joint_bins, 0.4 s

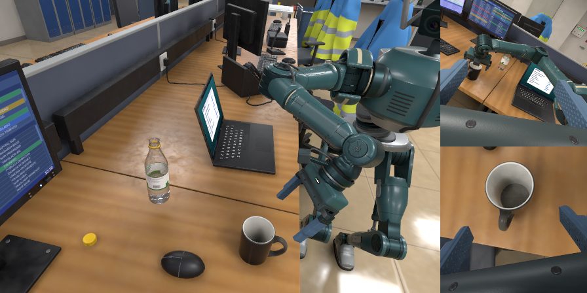R joints 99 48 -101 91 -113 97 112, 542 -357 145, 18 -48 -86, -94 -35 0, 110. L joints 56 23 6 134 -83 84 26, 321 97 457, 26 -96 -7, -93 -27 24, 110. Torso joints 274. Camera 970 -454 608, -80 -15 -58, -23 97 7

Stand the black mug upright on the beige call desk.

128 128 128 128 128 129 128 255 128 128 128 128 128 128 128 255 128
